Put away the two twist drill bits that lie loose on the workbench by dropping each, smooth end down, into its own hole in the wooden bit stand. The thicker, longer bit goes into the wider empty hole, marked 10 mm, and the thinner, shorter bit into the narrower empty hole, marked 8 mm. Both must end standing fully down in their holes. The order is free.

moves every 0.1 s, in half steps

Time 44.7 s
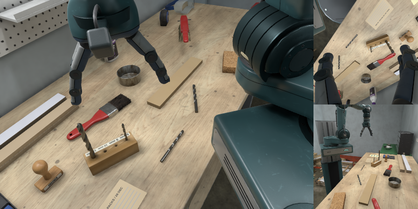C542 R485548315500600500402500479106t500437622i510562623m490562623e542485329

R503500499
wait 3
R504498501
hold
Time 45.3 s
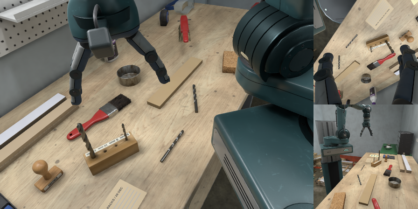C542 R485548315500600500402500479106t500437622i510562623m490562623e542485329

hold
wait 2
R502500501500502500500t500501500i500499500m500499500
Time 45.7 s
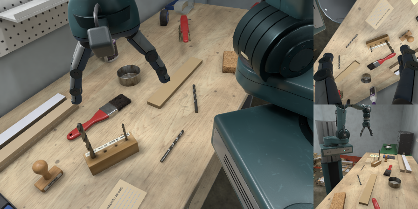C542 R485548315500600500402500479106t500437622i510562623m490562623e542485329

R499504510500512500500t500509500i500491500m500491500
R494512521500524500500t500512500i500488500m500488500
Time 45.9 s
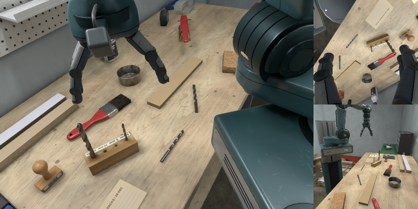C542 R485549316500600500402500483105t500439623i510559624m490559624e541485329

R489520536500540500500t500511499i500489499m500489499
R486526550500554500500t500508499i500490499m500490499
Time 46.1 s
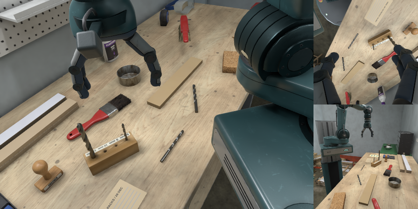C542 R484551320500600500400500497088t500448623i510551623m490551623e540485330

R486528557499560502500t500506500i500489496m500489496
R490528558501562503500t500506500i500488492m500488492
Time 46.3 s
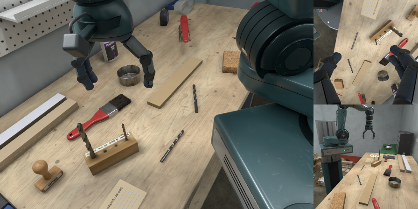C542 R482554326500600499402500519077t500452622i510544622m490544622e539485331

R494530559502560501500t500506498i500486487m500486487
R498530559500560500500t500507495i500488489m500488489
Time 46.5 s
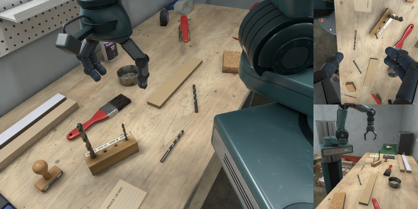C542 R481557333500600500409500541064t500456622i510535616m490535616e537486332

R500530559500560500500t500508492i500490494m500490494
R504530561502560501500t500509489i500490498m500490498
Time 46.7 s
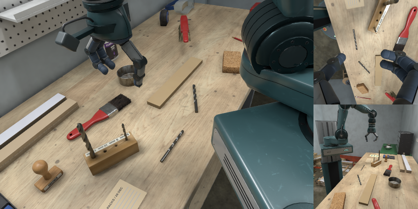C542 R481561339500600499421501561052t500461618i510528610m490528610e536486334

R508532562502560501500t500511490i500489499m500489499
R510532561502560501500t500509494i500495500m500495500
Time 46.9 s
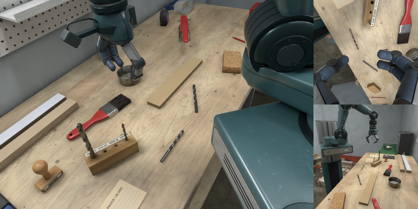C542 R481564346500600500437500577040t500468611i510522609m490522609e534487336

R515532560502560501500t500507498i500495500m500495500
R517532559500560500500t500506500i500497500m500497500
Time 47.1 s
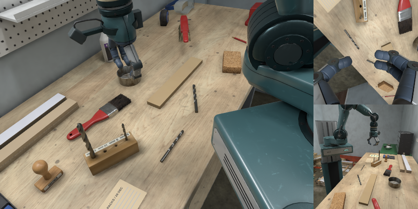C542 R482568353500600500456500590032t500473608i510519609m490519609e533487339

R522532559500560500500t500509500
R525532560502560501500t500505499i500499499m500499499
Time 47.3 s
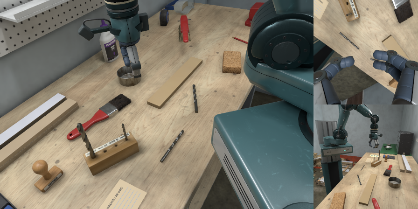C542 R484572360500600499478501597026t500477609i510517609m490517609e532488342

R528532559502560501500t500509496i500495497m500495497
R531534556502560501500t500502500i500499500m500499500
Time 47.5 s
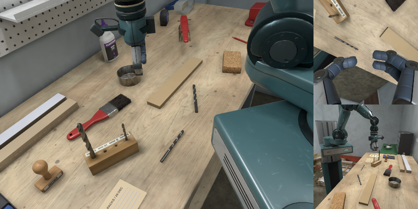C542 R487576366500600500500500600021t500481607i510516608m490516608e531489345

R536534553502560501500t500504499i500496499m500496499
R538536554500560500500t500500501i500502501m500502501
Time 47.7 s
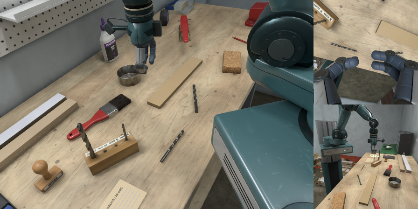C542 R490580373500600500523500597018t500483607i510515608m490515608e531490348

R541536551500560500500t500500501i500502501m500502501
R544536550502560501500
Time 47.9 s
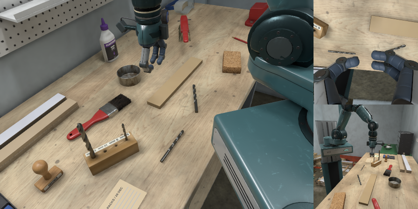C542 R494584378500600499545501589018t500483607i510515608m490515608e531491352

R547538547502560501500
R548540543500560500500
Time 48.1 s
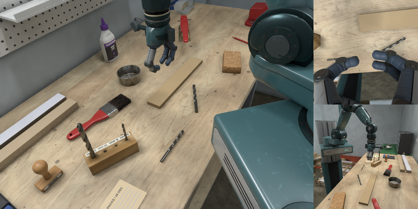C542 R499588384500600500564500577019t500483608i510516609m490516609e531492356

R551542542500560500500
R554544540502560501500
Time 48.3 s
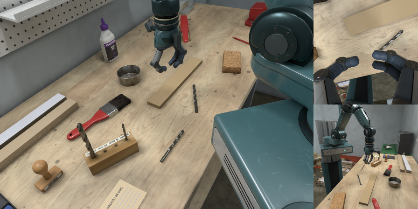C542 R504593389500600499580501560019t500483608i510516609m490516609e532494360

R557546535502560501500
R559550532501560498500
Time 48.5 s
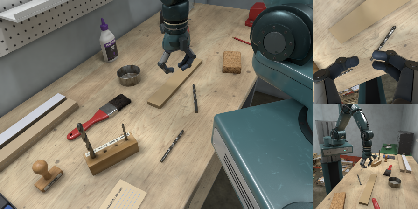C542 R510598393500600500591501540019t500483608i510516609m490516609e533496365

R559558530501560498500
R557566525502558501500
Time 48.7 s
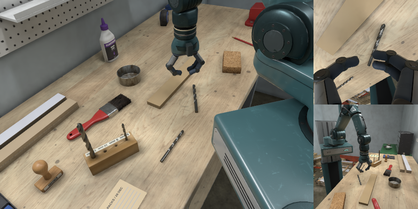C542 R517605396500600499598500519019t500483608i510516609m490516609e534499371

R545568516502544501500
R530562506500526500500
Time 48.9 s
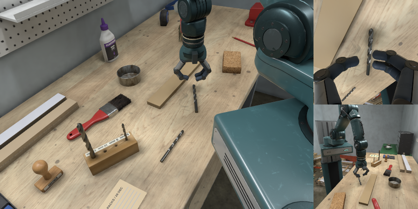C542 R522612398500600500600500500019t500483608i510516609m490516609e534504376

R515536501500512500500
hold
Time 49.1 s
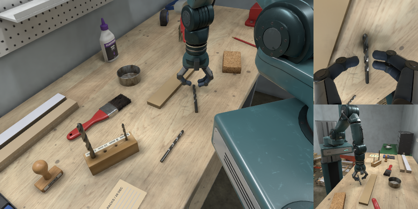C542 R523617399500600499600500495019t500483608i510516609m490516609e534507380

hold
hold
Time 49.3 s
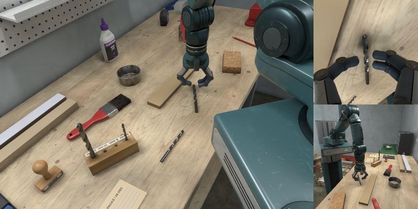C542 R523617399500600500600500495019t500483608i510516609m490516609e534507380

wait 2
R503498499
hold
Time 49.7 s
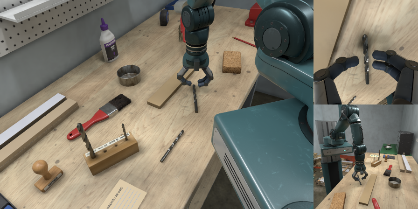C542 R523617399500600500600500495019t500483608i510516609m490516609e534507379

R505498498
hold
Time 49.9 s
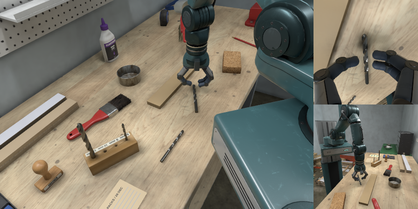C542 R524617399500600500600500495019t500483608i510516609m490516609e534507379

R503498499
hold
R501502498
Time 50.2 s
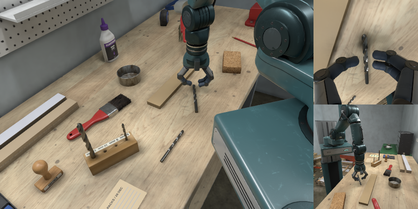C542 R524617399500600500600500495019t500483608i510516609m490516609e534507379

R503506499
R503508499
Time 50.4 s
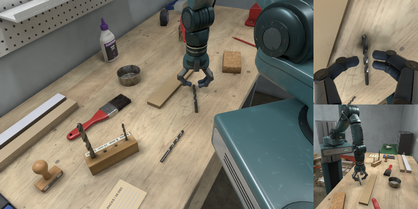C542 R524618399500600500600500495019t500483608i510516609m490516609e534507380

R503510499
R503512497
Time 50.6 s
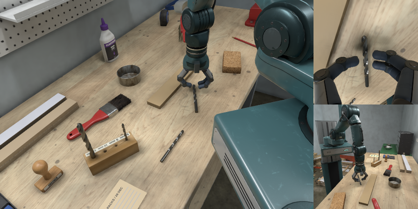C542 R524619399500600500600500495019t500483608i510516609m490516609e534508381

R503510497
R501510496
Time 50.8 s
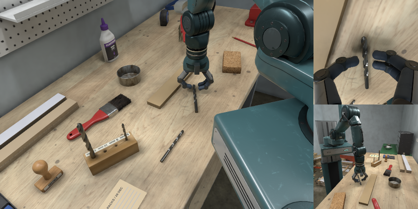C542 R524620399500600500600500495019t500483608i510516609m490516609e533509381

R501510498
R503510499
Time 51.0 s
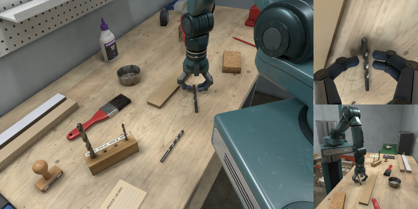C542 R523622399500600500600500495019t500483608i510516609m490516609e533510382

R503510499
R503510499
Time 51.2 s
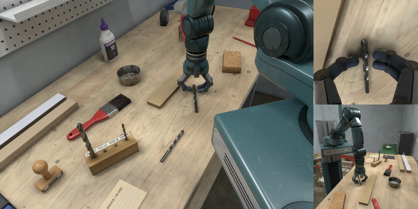C542 R524623399500600499600500495019t500483608i510516609m490516609e533511382

R503510499
R503510499
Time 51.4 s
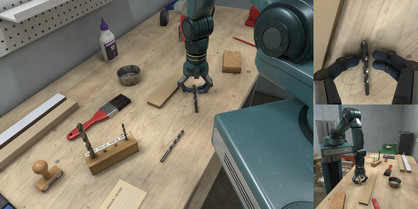C542 R524624399500600500600500495019t500483608i510516609m490516609e532512383

R503510499
R503498499
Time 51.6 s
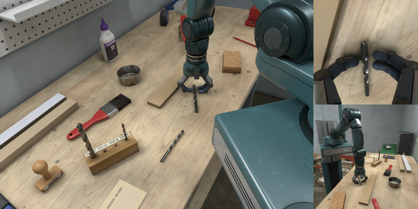C542 R524624399500600500600500495019t500483607i510516608m490516608e532513383

hold
hold
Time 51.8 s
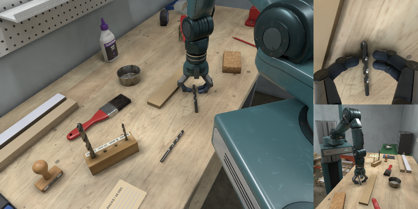C542 R524624399500600500600500495020t500483608i510517609m490517609e532512383

hold
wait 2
Rt500505500i500495500m500495500
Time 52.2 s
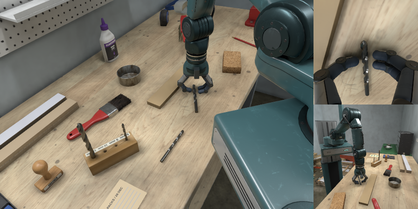C542 R524624399500600500600500495019t500483608i510516609m490517609e532512383

hold
R501500498t500505500i500495500m500495500
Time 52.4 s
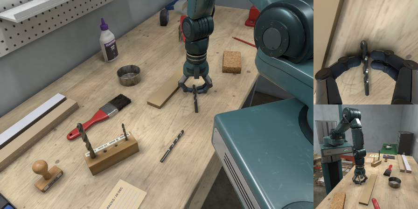C542 R524624399500600500600500495012t500487608i510513609m490513609e532512383

Rt500503500i500495500m500495500
Rt500503500i500495500m500495500
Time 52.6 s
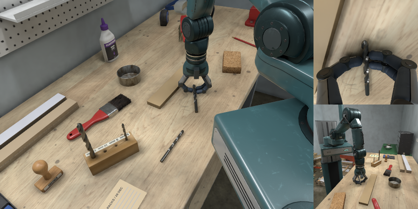C542 R523624399500600500600500495008t500488608i510510609m490510609e532512383

Ri500495500m500495500
Rt500499500i500499500m500499500
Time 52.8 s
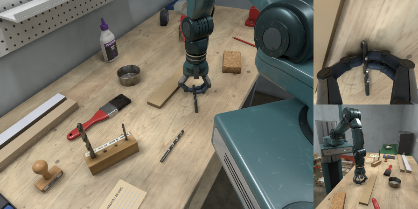C542 R524624399500600500600500495006t500488608i510509609m490509609e532512383

Rt500504497i500497498m500497498
Rt500508494i500494496m500494496
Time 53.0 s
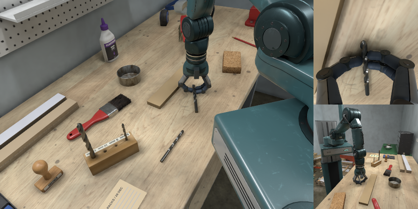C542 R524624399500600500600500495005t500489608i510509609m490509609e532512383

R503500499t500510493i500493495m500493495
Rt500509495i500493496
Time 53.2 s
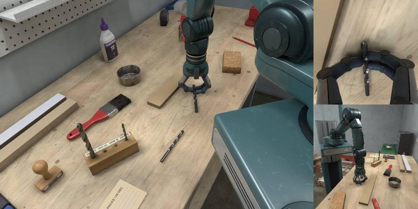C542 R523624399500600500600500495004t500490606i510508608m490508608e532513383

Rt500509495i500492496m500492496
hold
